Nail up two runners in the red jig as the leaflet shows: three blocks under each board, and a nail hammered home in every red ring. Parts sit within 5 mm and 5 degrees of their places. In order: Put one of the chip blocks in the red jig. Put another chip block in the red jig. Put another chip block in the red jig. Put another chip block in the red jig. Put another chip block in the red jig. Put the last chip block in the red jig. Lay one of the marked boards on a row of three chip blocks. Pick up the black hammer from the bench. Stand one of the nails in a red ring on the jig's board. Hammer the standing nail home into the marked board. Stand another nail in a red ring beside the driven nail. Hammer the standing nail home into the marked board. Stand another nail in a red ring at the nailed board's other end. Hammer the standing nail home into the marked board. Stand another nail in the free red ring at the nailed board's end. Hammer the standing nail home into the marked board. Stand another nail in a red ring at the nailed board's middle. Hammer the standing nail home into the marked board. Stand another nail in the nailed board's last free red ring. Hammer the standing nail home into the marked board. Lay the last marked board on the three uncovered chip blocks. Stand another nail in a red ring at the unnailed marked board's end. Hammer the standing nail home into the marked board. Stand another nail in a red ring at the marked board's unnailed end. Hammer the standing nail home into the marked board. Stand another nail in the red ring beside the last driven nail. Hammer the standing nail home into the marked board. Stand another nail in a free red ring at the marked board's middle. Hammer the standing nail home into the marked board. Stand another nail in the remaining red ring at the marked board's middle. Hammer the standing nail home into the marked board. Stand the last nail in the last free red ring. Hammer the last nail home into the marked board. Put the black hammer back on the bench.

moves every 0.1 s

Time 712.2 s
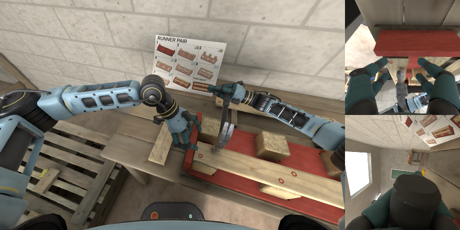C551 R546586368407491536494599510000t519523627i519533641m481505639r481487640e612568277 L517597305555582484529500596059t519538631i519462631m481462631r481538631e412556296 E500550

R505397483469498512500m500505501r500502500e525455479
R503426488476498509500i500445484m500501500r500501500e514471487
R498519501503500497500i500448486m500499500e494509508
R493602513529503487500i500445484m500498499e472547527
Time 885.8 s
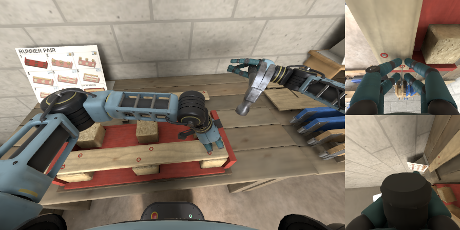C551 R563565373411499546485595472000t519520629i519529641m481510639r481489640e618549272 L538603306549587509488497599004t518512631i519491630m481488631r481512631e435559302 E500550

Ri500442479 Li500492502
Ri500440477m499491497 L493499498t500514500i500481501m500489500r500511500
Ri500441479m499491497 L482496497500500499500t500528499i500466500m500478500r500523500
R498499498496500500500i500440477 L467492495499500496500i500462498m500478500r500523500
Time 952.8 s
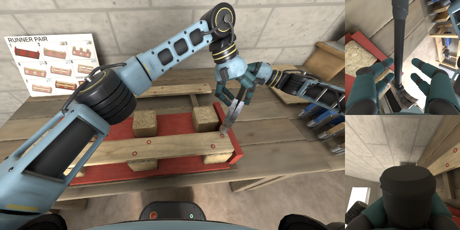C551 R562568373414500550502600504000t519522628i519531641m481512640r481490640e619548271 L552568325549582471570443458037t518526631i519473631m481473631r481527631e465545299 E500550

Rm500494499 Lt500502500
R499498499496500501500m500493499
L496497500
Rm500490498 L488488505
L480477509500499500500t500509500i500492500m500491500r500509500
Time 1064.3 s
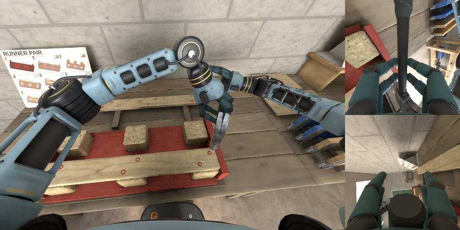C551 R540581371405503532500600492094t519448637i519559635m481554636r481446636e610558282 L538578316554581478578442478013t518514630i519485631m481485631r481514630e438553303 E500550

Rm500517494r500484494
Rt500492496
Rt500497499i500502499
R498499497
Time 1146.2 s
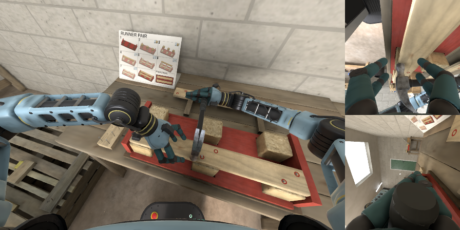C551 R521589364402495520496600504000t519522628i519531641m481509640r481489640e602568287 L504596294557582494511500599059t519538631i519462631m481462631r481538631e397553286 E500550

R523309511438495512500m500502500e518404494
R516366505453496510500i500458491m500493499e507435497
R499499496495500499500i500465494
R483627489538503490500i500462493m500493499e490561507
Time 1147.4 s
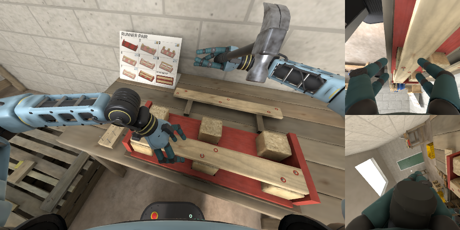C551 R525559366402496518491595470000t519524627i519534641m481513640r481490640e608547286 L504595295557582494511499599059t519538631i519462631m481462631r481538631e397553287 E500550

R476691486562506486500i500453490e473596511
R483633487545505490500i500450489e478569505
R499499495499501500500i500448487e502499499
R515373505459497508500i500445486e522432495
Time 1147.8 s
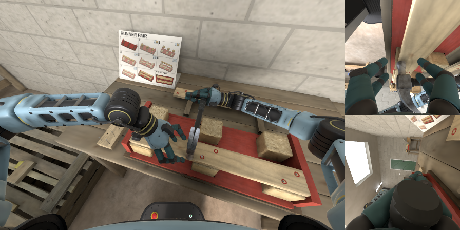C551 R521590363402495520496600504000t519523627i519533641m481512640r481489640e603568286 L504596294557582494511500599059t519538631i519462631m481462631r481538631e397552286 E500550

R524309511438495512500i500443484e518404495
R516365506454496509500i500451488m500495499e507437497
R499498496496500500500i500453489m500492499
R483625489538503491500i500450488m500493499e490561506
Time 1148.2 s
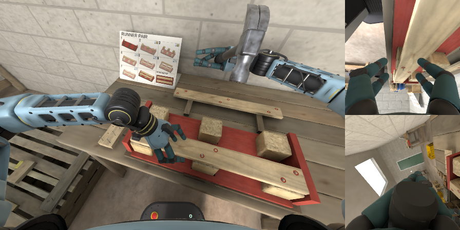C551 R525559366402496518491595471000t519523627i519533641m481514640r481490640e608547286 L504595295557582494511499599059t519538631i519462631m481462631r481538631e398553287 E500550

R477691485562505486500i500448487m500494499e473596510
R484632486544504490500i500445485m500497500e477568507
R499499495499502500500i500443483e502500500
R513373506459498508500i500442483e523433493
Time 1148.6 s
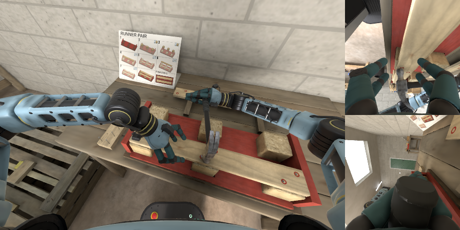C551 R521590363402495518496600504000t519523627i519532641m481512640r481489640e602568287 L504596294557582494511500599059t519538631i519462631m481462631r481538631e397553286 E500550

R522308512438497512500i500442482e519404494
R515365507454498509500i500442481m500496499e509436495
R499498496496501499500m500492499
R484626488538504491500m500493499e491561506
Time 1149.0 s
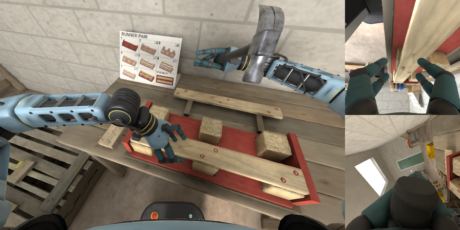C551 R525559366402496518491595471000t519522627i519532641m481514640r481490640e608547286 L504595295557582494511499599059t519538631i519462631m481462631r481538631e397553288 E500550

R476691485562506486500m500495499e473596511
R483632487544505490500e478567506
R499498496499501500500m500497499e501500500
R515373506458497508500m500498500e521435494 Le500500501
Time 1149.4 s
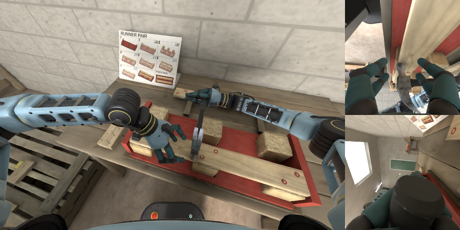C551 R521590363402495520496600504000t519522627i519532641m481512640r481489640e603568286 L504596294557582494511500599059t519538631i519462631m481462631r481538631e397552286 E500550

R524309511438495513500e518405495
R516366505455496510500i500454489e508437496
R499498496496499499500i500467495m500488498
R483626489538503490500i500465494m500490498e489561508
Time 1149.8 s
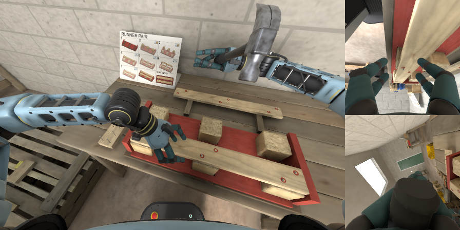C551 R525559366402496518491595471000t519524626i519535641m481511640r481489640e609547286 L504595295557582494511499599059t519538631i519462631m481462631r481538631e397552288 E500550

R476692485562505486500i500460493m500496499e472596511
R484633486544505490500i500457493m500501500e478568506
R499499495499502500500i500453491e503500498
R510419503472499503500i500451490e518455496
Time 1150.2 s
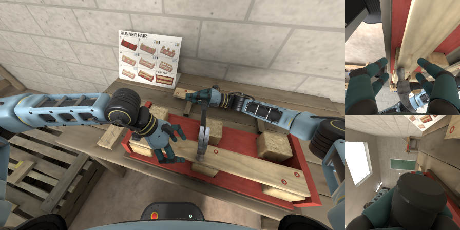C551 R521591362402496519496600503000t519525626i519535641m481511640r481488640e603568286 L504596294557582494511500599059t519538631i519462631m481462631r481538631e397552286 E500550

R511438505476499501500i500447488e511462500
R506489504487500498500i500446487m500498500e499488504
R502511504i500443485m500492499e495501505
Ri500441484e497502503
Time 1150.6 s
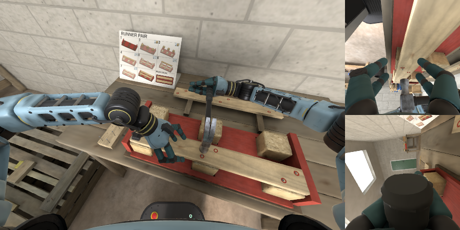C551 R523584365402499519497600491000t519524627i519533641m481518641r481490640e605559287 L504595295557582494511500599059t519538631i519462631m481462631r481538631e397552286 E500550

Ri500441482m500489498
Ri500442483m500488498
Ri500442482m500488498
R498489496496500501500i500441481m500489498
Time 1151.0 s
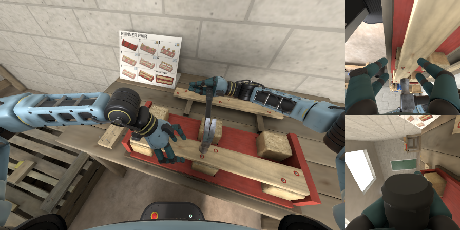C551 R523584365402499519497600491000t519523627i519532641m481515640r481490640e606560287 L504595294557582494511500599059t519538631i519462631m481462631r481538631e397552287 E500550

R497472491496500503500m500490498e507490495
R501427492483499507500i500441481m500490498e512468493
R511368500459497511500m500490498e508439494
R510394502463497508500m500490498e503451498
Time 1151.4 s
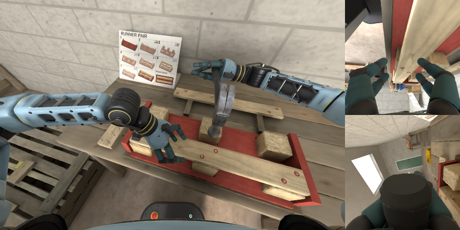C551 R525555364402494519488595470000t519523627i519532641m481515640r481490640e609551284 L504595294557582494511500599059t519538631i519462631m481462631r481538631e397552286 E500550

R498504496498499499500
R484626489537503490500m500489498e490560507
R477692486561505486500m500497500e473596511
R483633487543505490500m500503501e479567506
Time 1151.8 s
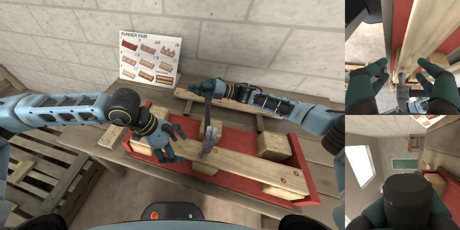C551 R520593362402495519497599510000t519523627i519532641m481508639r481490640e606562286 L504596295557582494511500599059t519538631i519462631m481462631r481538631e397552286 E500550

R498499496498502499500m500501500e503498498
R514373505458498507500m500503500e522432494
R523309510438495512500e518405493
R516365505454496510500i500454489m500496499e507435496
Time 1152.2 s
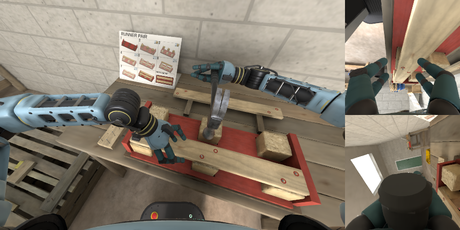C551 R524556364402494518489595470000t519522628i519531641m481517640r481490640e609552285 L504595294557582494511500599059t519538631i519462631m481462631r481538631e397552287 E500550

R499498496496499499500i500462493m500491499
R484625490538503490500i500459492m500491499e490559508
R477692486562505486500i500456491m500497500e473597512
R483632487544505490500i500452490e479569506
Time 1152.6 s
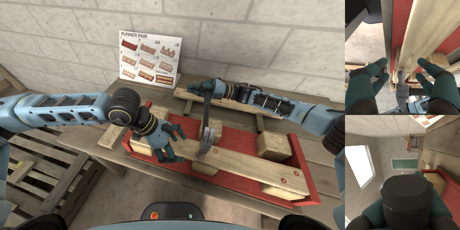C551 R520593361402495519497599510000t519524626i519534641m481512640r481490640e606561286 L504595295557582494511500599059t519538631i519462631m481462631r481538631e397552286 E500550

R499498495499502500500i500450489e503499498
R514372505459498508500i500446487m500500499e522432494
R523308511438495513500i500445486m500501500e518407493
R516365505454496510500i500456491m500495499e507436496
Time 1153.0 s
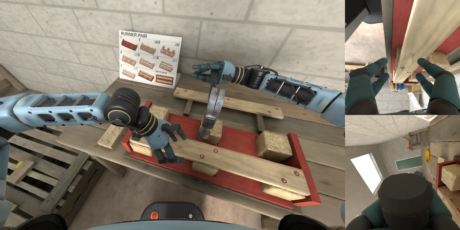C551 R524556364402494518489595470000t519523627i519533641m481519641r481490640e609552284 L504595294557582494511500599059t519538631i519462631m481462631r481538631e397552287 E500550

R499498496496500500500i500457492m500488498
R484626489538503490500i500455491m500490498e490560508
R477691486562505486500i500451489m500495499e472598513
R484632487544504490500i500448488m500499500e478567507
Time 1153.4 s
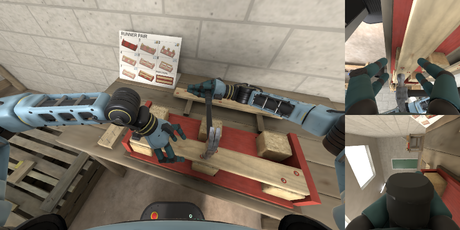C551 R520593361402495518497600509000t519524626i519534641m481510639r481490640e606562286 L504595295557582494511500599059t519538631i519462631m481462631r481538631e397552286 E500550

R499498496499502500500i500446486m500501501e502499499
R513373505459498507500i500443485e522434492 Le500500501
R522308510440496512500i500441483e520408490
R515365505i500454490m500493499e509438493
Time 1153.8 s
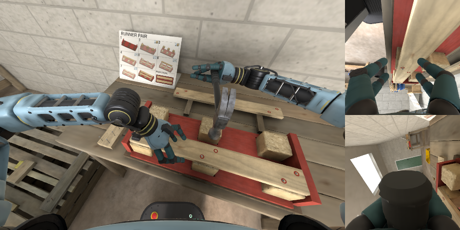C551 R523565363402495518491597479000t519522627i519532641m481521641r481489640e609552284 L504595294557582494511500599059t519538631i519462631m481462631r481538631e397552286 E500550

R500498496496500500500i500465495
R484626490538504491500i500462494m500490498e489559509
R477692486562506486500i500458493m500495499e473595512
R483632487i500455492m500499500e478566507
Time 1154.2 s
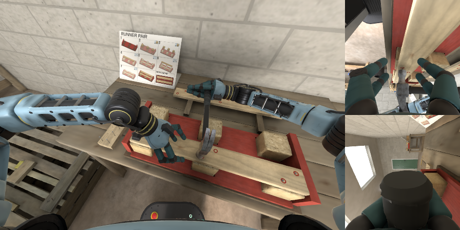C551 R520593361402495519497600509000t519524626i519535641m481511640r481490640e606562285 L504596295557582494511500599059t519538631i519462631m481462631r481538631e397552286 E500550

R499498495499501499500i500452490e502500499
R514372505459498508500i500449489e522434493 Le499500500
R523308510438495513500i500447487e519406492
R516365505454496510500i500460493m500494499e508435495
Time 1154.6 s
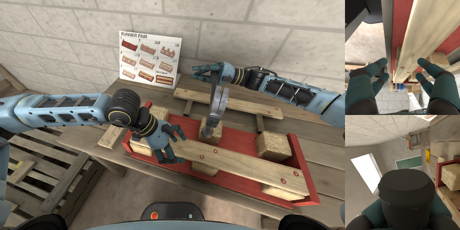C551 R524557363402494518489595470000t519523627i519533641m481519641r481490640e609552284 L504596294557582494511500599059t519538631i519462631m481462631r481538631e397552287 E500550

R499497496496499499500i500466495m500492499
R484624489538504490500i500464495m500494499e491560507
R477690485562506486500i500458493m500496499e473597512
R484631486544505490500i500455493e479568507 Le500503501
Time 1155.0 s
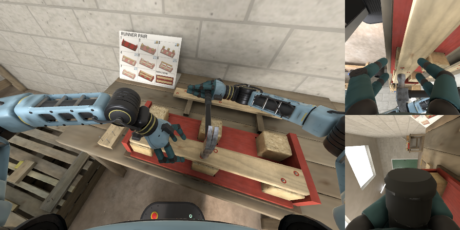C551 R520593360402495519497600510000t519525625i519536641m481512640r481490640e606562285 L504596295557582494511500599059t519538631i519462631m481462631r481538631e397552286 E500550

R499498496499501500500i500451491e501499500
R514372506459497508500i500449490e521435494
R523308511438495513500i500446488e519405491
R516365505454496509500i500454492e508435495
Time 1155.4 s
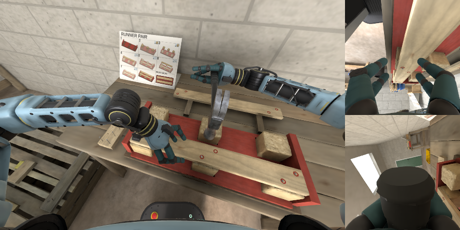C551 R524557363402494518489595470000t519524627i519534641m481518641r481490640e609553284 L504596294557582494511500599059t519538631i519462631m481462631r481538631e397553287 E500550

R499498495496500499500i500462494m500490499
R483624489539504490500i500459494m500492499e490561508
R476690486562506486500i500455492m500497499e473596513
R484631487544504490500i500451491e478568507
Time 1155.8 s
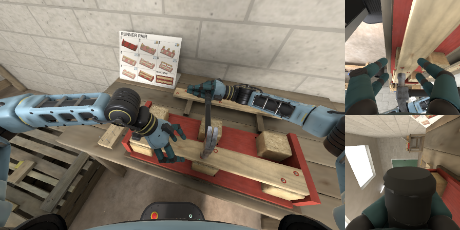C551 R520593360402495519497599510000t519525626i519536641m481511640r481490640e606562285 L504596295557582494511500599059t519538631i519462631m481462631r481538631e397553286 E500550

R499498495499501500500i500449489m500501500e502499499
R510419502472499504500i500446488m500501500e517457496
R511437505475500502500i500444486e511464499
R506488505487500499500i500442484m500498500e498489505
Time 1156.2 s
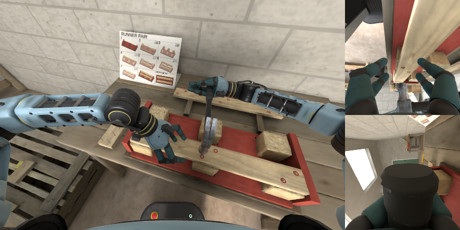C551 R522581361402497519496600491000t519524626i519534641m481515640r481489640e608559285 L504596295557582494511499599059t519538631i519462631m481462631r481538631e397553287 E500550

R502511505i500440483m500492499e494499507
R500507503497500499500i500440482e497501503
R499499499i500440481m500490499e499498502
Rm500489498e499498502
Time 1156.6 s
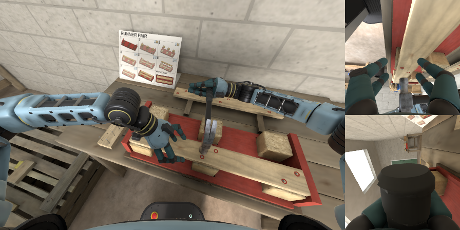C551 R522583362402498519496600492000t519523627i519533641m481518641r481490640e607559285 L504595294557582494511500599059t519538631i519462631m481462631r481538631e397553286 E500550

Rm500488498
Rm500489498
Rm500489498
R499474493492500502500e506488497
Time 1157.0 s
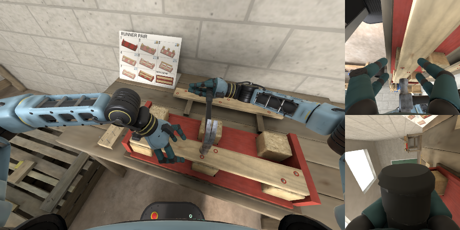C551 R522583362402498519496600492000t519523627i519532641m481515640r481490640e607560285 L504596294557582494511500599059t519538631i519462631m481462631r481538631e397553286 E500550

R498430483485499506500m500488498e517472485
R495452483496500505500m500487497e511486491
R491543497522501498500m500485497e486528509
R490606508536503492500e468556522
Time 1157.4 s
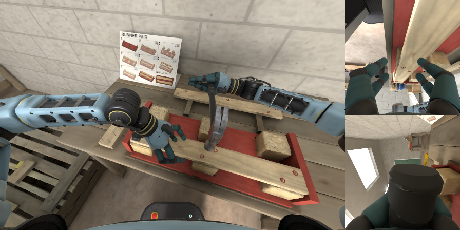C551 R521580360402493519494600502000t519523627i519532641m481505639r481490640e610557284 L504596295557582494511499599059t519538631i519462631m481462631r481538631e397553288 E500550

R492593510528503493500m500493498e471548518
R499502500499501500500m500492498e500500501
R507401486467498506500m500499500e528448484
R508406485471498506500m500503501e525454486
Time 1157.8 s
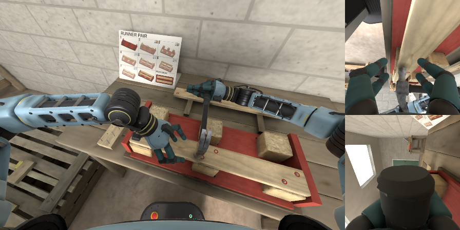C551 R521577359402493520493600499000t519522628i519531641m481512640r481489640e608562284 L504595294557582494511500599059t519538631i519462631m481462631r481538631e397553286 E500550

R499508498504500499500i500450487m500502500e494506505
R493590509526502493500i500467495e470548519
R492589512525502493500i500464494m500503500e470547519
R499503501500501500500i500460494m500499500e499503501
